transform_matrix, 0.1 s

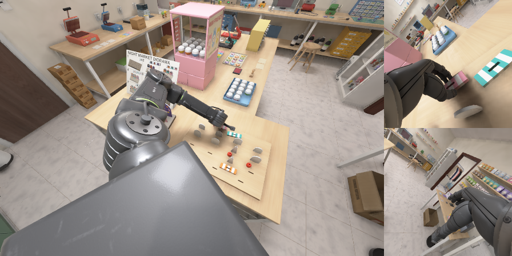R 480 -350 1312, 38 0 -92, 92 0 38, 81, tips 13 -10 103, 18 89 104, 3 90 105, -11 90 102, -24 88 86. L 491 362 862, 4 3 -100, -83 -55 -5, 21, tips 13 -22 104, 20 -56 105, 5 -56 105, -9 -34 51, -18 -33 46. Base. Head 57 54. Camera 93 62 1474, 32 50 -80, 84 -55 0
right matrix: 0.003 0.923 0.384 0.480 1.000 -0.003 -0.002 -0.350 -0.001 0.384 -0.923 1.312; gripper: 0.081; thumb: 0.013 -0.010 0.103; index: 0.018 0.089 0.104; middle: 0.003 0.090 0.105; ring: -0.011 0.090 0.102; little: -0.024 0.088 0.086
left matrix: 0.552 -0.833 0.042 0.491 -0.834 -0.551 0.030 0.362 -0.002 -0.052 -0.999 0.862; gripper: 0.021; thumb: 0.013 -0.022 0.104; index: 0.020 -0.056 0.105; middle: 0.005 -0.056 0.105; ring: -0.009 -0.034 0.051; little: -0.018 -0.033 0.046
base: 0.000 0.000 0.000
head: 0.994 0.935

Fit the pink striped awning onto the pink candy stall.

right matrix: 0.003 0.923 0.384 0.480 1.000 -0.003 -0.001 -0.350 0.000 0.384 -0.923 1.312
left matrix: 0.553 -0.832 0.041 0.492 -0.833 -0.552 0.030 0.362 -0.002 -0.051 -0.999 0.878; gripper: 0.007; thumb: 0.014 -0.037 0.100; index: 0.019 -0.049 0.103; middle: 0.005 -0.048 0.102; ring: -0.008 -0.034 0.049; little: -0.018 -0.033 0.044
head: 0.991 0.935
